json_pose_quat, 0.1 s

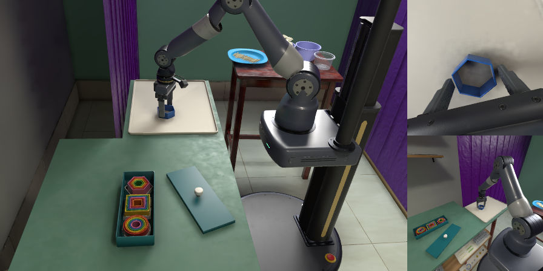R 529 -180 33, 0 -1 -100, 38 92 -1, 80. Base. Camera 581 1075 754, -14 -82 -56, -99 13 6
{"arm": {"position": [0.529, -0.180, 0.033], "rotation": [0.000, -0.194, -0.981, 0.003], "gripper": 0.080}, "base": [0.000, 0.000, 0.000]}

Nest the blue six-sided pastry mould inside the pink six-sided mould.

{"arm": {"position": [0.529, -0.179, 0.031], "rotation": [0.001, -0.196, -0.981, 0.003]}}
